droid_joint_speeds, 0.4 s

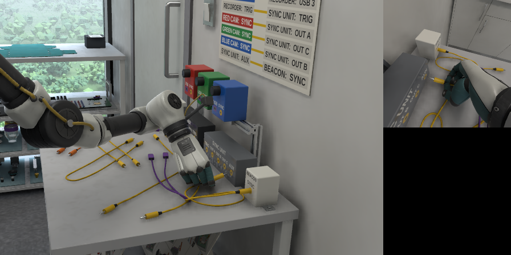R joints 31 16 54 -25 -90 142, 485 -513 8, 35 -28 -90, -76 -64 -10, 0, tips 16 38 106, 19 52 109, 6 45 62, -10 43 56, -22 42 51. Torso joints 378. Base. Camera -469 -888 494, 87 39 -31, 42 -91 3

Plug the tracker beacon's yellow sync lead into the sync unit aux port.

[0.02, 0.01, -0.05, 0.00, 0.02, 0.00, 1.00, 0.000, 0.000, 0.000, 0.000, 0.000, 0.000, 0.000, 0.000, 0.000, 0.000, 0.000, 0.000, 0.000, 0.000, 0.000, 0.000, 0.000, 0.000, 0.000]
